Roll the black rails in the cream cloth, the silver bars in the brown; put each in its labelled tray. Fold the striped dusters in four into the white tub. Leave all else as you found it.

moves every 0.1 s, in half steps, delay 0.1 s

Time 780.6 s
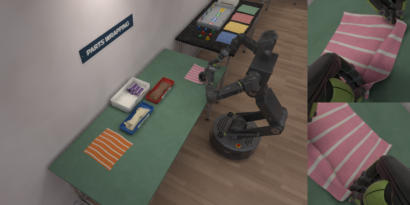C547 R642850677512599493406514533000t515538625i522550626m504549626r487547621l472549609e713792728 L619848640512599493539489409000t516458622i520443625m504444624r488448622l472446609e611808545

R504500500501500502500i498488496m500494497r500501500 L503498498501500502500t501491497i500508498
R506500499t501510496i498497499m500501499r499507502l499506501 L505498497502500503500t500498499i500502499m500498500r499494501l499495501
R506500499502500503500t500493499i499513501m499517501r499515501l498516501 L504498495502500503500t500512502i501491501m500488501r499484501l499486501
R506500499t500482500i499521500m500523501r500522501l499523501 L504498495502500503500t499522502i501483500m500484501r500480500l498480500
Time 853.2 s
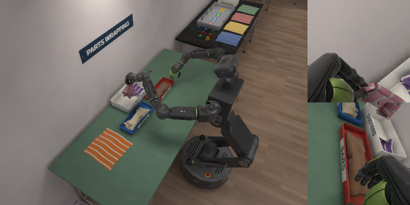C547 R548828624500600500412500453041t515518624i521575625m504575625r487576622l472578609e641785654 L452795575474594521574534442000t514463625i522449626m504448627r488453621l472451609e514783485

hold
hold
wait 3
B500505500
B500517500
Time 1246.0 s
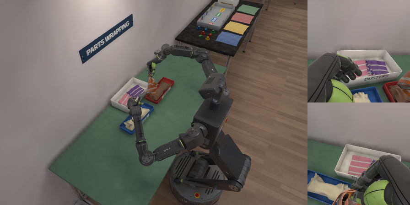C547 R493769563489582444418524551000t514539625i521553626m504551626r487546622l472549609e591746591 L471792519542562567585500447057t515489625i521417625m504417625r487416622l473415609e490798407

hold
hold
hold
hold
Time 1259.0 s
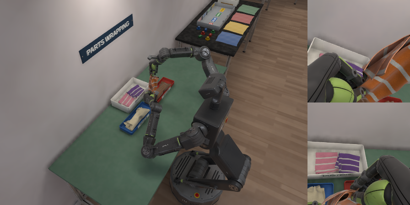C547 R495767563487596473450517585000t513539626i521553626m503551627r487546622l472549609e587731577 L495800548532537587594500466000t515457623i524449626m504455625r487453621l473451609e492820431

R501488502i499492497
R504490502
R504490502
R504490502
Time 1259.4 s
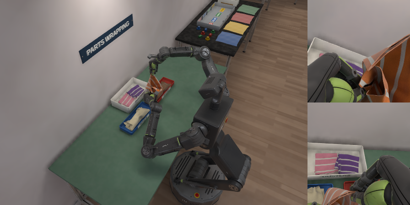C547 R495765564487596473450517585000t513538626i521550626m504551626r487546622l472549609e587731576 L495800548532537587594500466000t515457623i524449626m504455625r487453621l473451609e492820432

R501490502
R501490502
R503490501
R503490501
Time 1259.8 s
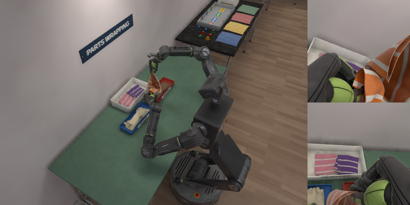C547 R495763564487596473451517585000t513538626i521550626m504551626r487546622l472549609e586730576 L495800548532537587594500466000t515457623i524449626m504455625r487453621l473451609e492820431

R503490501
R503492501
R503494501
hold
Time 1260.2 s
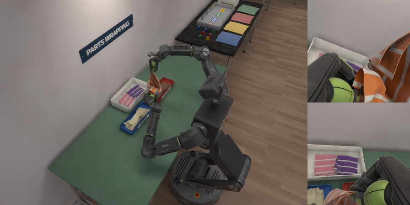C547 R495762565487596473451517585000t513538626i521550626m504551626r487546622l472549609e586730576 L495800548532537587594500466000t515457623i524449626m504455625r487453621l473451609e492820431

hold
hold
hold
hold
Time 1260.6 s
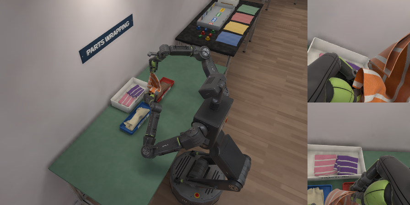C547 R495762565487596473451517585000t513538626i521550626m504551626r487546622l472549609e586730575 L495800548532537587594500466000t515457623i524449626m504455625r487453621l473451609e492820431

hold
hold
hold
hold
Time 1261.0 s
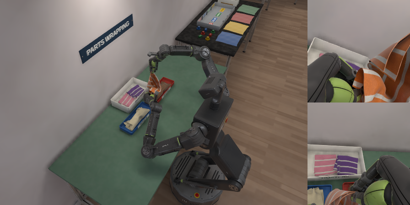C547 R495762565487596473451517585000t513538626i521550626m504551626r487546622l472549609e586730575 L495800548532537587594500466000t515457623i524449626m504455625r487453621l473451609e492820431

hold
hold
Rt503515496i499493498 L502504499498500501500t503476489i495517493m501506497
Rt503520493i499491497m500494497 L502512499497502502500t502489494i496506497m500496499r499491501l498492502
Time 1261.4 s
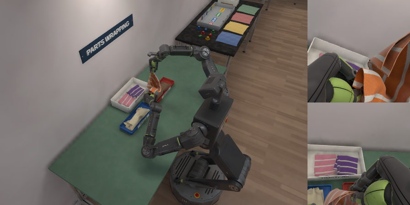C547 R495762565487596473451517585000t513538626i521550626m504551626r487546622l472549609e586730575 L495800548532537587594500466000t515457623i524449626m504455625r487453621l473451609e492820431

Rt504523492i499489496m500493497 L502520499497502502500t500512500i498489500m500481501r499479502l497479502
L501522497495502503500t500527501i498475500m500471501r500471501l500472500
L501522497495502503500t501530502i499477499m500476501r500481500
Rm501493496 L501520497495502503500t500521501i499482499m500483500r501491498
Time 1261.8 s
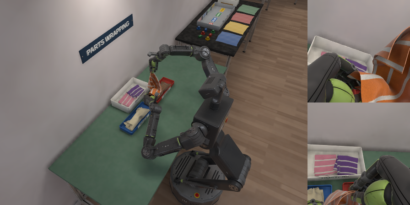C547 R495762565487596473451517585000t513539626i521551626m503551627r487546622l472549609e586730576 L494804548532541585594501465024t515472624i522433626m504433626r487430623l471428611e492821430

L501516497494502501500t500507500i499493499m500493499r501495499l501495499
L501512497494502501500i500498500
L500508496495502503500
L499504494495502503500
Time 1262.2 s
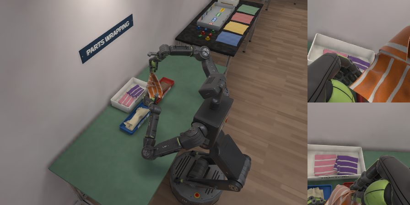C547 R495762565487596473451517585000t513539625i522551626m504551626r487546622l472549609e586730576 L494809547533545583593500463047t515485624i521422625m504422625r488422622l472420609e493821429

L497500488495502503500
L493498481497504502500e494482475
L490498473498506501500e494478464
L485498465498506501500
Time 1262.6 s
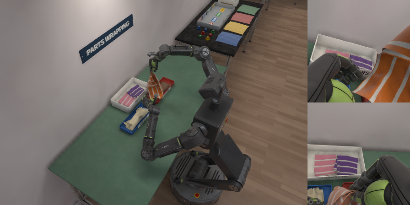C547 R495762565487596473451517585000t513539625i522551626m504551626r487546622l472549609e586730576 L493809544534548581592501461047t515484624i521422625m504422625r488422622l472420609e492818426

L483496458497506499500
L481496458498506501500
L480498461498506501500
L482498464498508501500
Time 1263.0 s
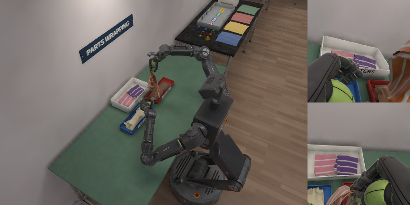C547 R495762565487596473450517585000t513539625i522551626m504551626r487546622l472549609e586730575 L488809535537549579590501457047t515484624i521422625m504422625r488422622l472420609e492814416

L484490470500508500500
L485482472503506498500
L486470474505506497500
R503498501 L487462475503506498500
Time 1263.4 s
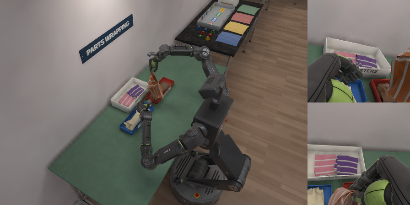C547 R495762565487596473451517585000t513539625i522551626m504551626r487546622l472549609e586730575 L484807528542548577588500452047t515484624i521422625m504422625r488422622l472420609e493810407

L488454477503506498500
L488450481503506498500
L491458486503506498500
L495470489
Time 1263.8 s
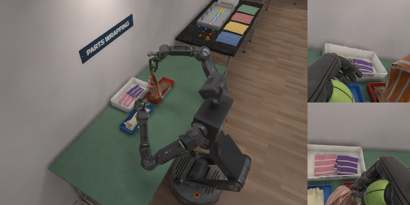C547 R495762565487596473451517585000t513539625i522551626m504551626r487546622l472549609e586730575 L481797523546545577585500448047t515484624i521422625m504422625r488422622l472420609e493805403

L499484494503502501500
hold
L506498501500500500500
hold
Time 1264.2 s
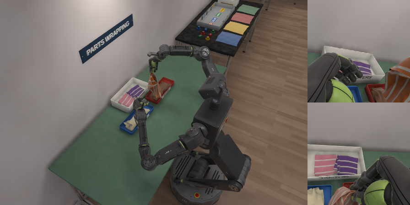C547 R495762565487596473451517585000t513539625i522551626m504551626r487546622l472549609e586730575 L481794522547544576585501447047t515484624i521422625m504422625r488422622l472420609e493803402

hold
L503498501
hold
hold
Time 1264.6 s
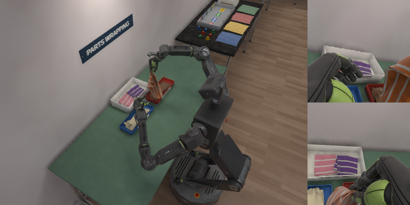C547 R495762565487596473451517585000t513539625i522551626m504551626r487546622l472549609e586730575 L481794522547544576585501447047t515484624i521422625m504422625r488422622l472420609e493803402

hold
hold
hold
hold
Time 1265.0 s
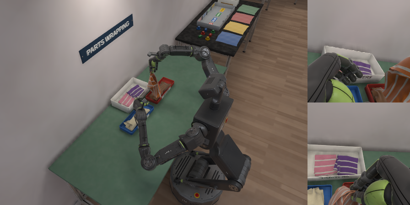C547 R495762565487596473451517585000t513539625i522551626m504551626r487546622l472549609e586730575 L481794522547544576585501447047t515484624i521422625m504422625r488422622l472420609e493803402

hold
hold
hold
hold
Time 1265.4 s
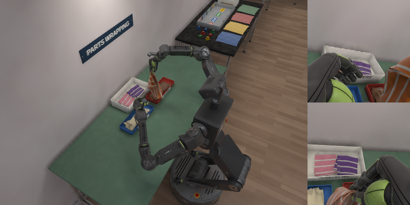C547 R495762565487596473451517585000t513539625i522551626m504551626r487546622l472549609e586730575 L481794522547544576585501447047t515484624i521422625m504422625r488422622l472420609e493803402

hold
hold
hold
hold
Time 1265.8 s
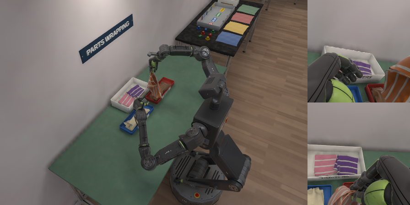C547 R495762565487596473451517585000t513539625i522551626m504551626r487546622l472549609e586730575 L481794522547544576585501447047t515484624i521422625m504422625r488422622l472420609e493803402

hold
hold
hold
hold
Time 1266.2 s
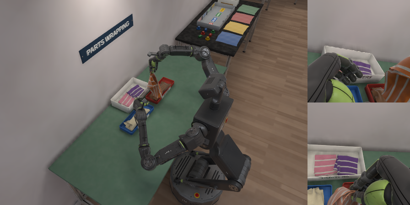C547 R495762565487596473451517585000t513539625i522551626m504551626r487546622l472549609e586730575 L481794522547544576585501447047t515484624i521422625m504422625r488422622l472420609e493803402

hold
hold
hold
hold
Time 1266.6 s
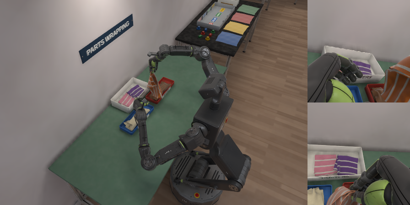C547 R495762565487596473451517585000t513539625i522551626m504551626r487546622l472549609e586730575 L481794522547544576585501447047t515484624i521422625m504422625r488422622l472420609e493803402

hold
hold
hold
hold
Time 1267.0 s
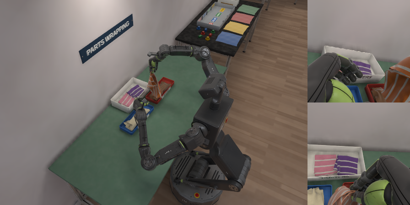C547 R495762565487596473451517585000t513539625i522551626m504551626r487546622l472549609e586730575 L481794522547544576585501447047t515484624i521422625m504422625r488422622l472420609e493803402

hold
hold
hold
hold
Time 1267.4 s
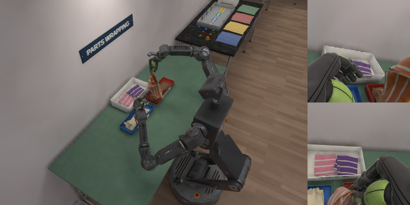C547 R495762565487596473451517585000t513539625i522551626m504551626r487546622l472549609e586730575 L481794522547544576585501447047t515484624i521422625m504422625r488422622l472420609e493803402

hold
hold
hold
hold
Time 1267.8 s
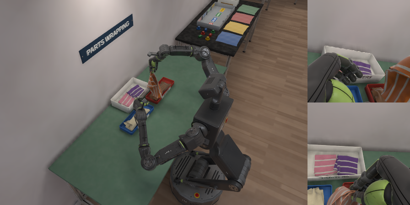C547 R495762565487596473451517585000t513539625i522551626m504551626r487546622l472549609e586730575 L481794522547544576585501447047t515484624i521422625m504422625r488422622l472420609e493803402

hold
hold
hold
hold
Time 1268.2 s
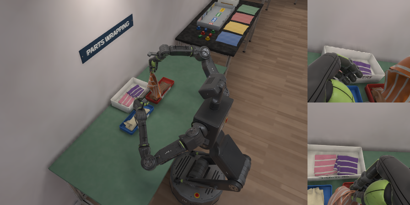C547 R495762565487596473451517585000t513539625i522551626m504551626r487546622l472549609e586730575 L481794522547544576585501447047t515484624i521422625m504422625r488422622l472420609e493803402

hold
hold
hold
hold
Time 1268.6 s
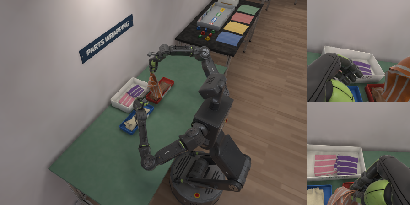C547 R495762565487596473451517585000t513539625i522551626m504551626r487546622l472549609e586730575 L481794522547544576585501447047t515484624i521422625m504422625r488422622l472420609e493803402

hold
hold
hold
hold
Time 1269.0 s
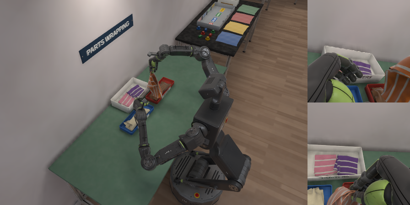C547 R495762565487596473451517585000t513539625i522551626m504551626r487546622l472549609e586730575 L481794522547544576585501447047t515484624i521422625m504422625r488422622l472420609e493803402

hold
hold
hold
hold
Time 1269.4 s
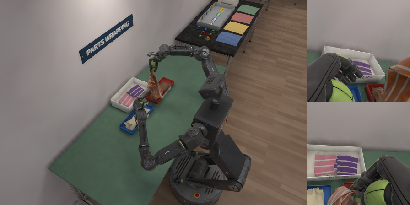C547 R495762565487596473451517585000t513539625i522551626m504551626r487546622l472549609e586730575 L481794522547544576585501447047t515484624i521422625m504422625r488422622l472420609e493803402

hold
hold
hold
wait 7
R504498500500504500500 L504494502500498500500t500508500i500492500m500492500r500492500l500492500
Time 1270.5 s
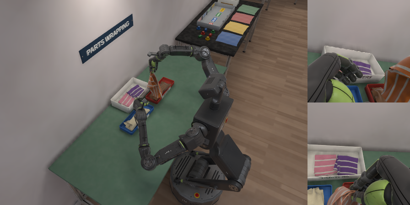C547 R495762565487596473451517585000t513539625i522551626m504551626r487546622l472549609e586730575 L481794522547544576585501447047t515484624i521422625m504422625r488422622l472420609e493803402

R504498500500508500500 L504492502500496500500t500515500i500485500m500484500r500484500l500487499
R504498500500512500500 L505490504498494501500i500486500
R504498502500516500500 L506486506498494501500t500509500
R504498502503516501500 L504484507498494501500l500497499
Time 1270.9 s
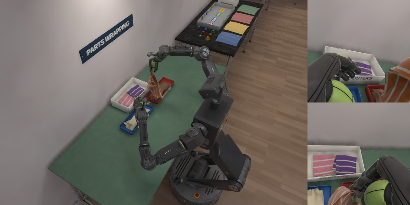C547 R495762565486596474455517588000t513539625i522551626m504551626r487546622l472549609e586730575 L481793523545544577586501449072t515496624i521409626m504409625r488408622l472408608e492803403

R504498500503516501500e497488483 L504484507498492501500
R504498500500518500500 L506486506498492501500
R504498500500518500500 L508486505498494501500
R504498500500516500500 L506486506498494501500
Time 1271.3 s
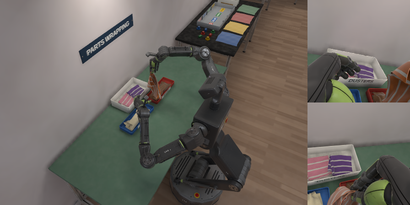C547 R495762565483596477467516593000t513539625i522551626m504551626r487546622l472549609e585728572 L481790524541545579589500454078t515500624i521407626m504406625r488406622l472405607e491802405

R503498498500516500500 L506484506498494501500e494488509
R504498500500516500500t504522492 L506486506500494500500
R504498500503516501500 L506486506500492500500
R504500500503516501500 L506486506498492501500
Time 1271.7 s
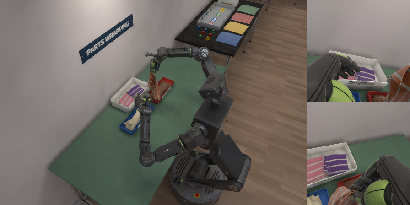C547 R495762565480596479479516596000t513539625i522551626m504551626r487546622l472549609e584727569 L482788525537546581591500458078t515500624i521407626m504406625r488406622l472405607e490800407

R503500501500516500500 L506484506498494501500
R503498501500516500500 L506484506497494499500
R504498500500518500500 L506486506497492499500
R504498500500518500500 L506486506498494501500
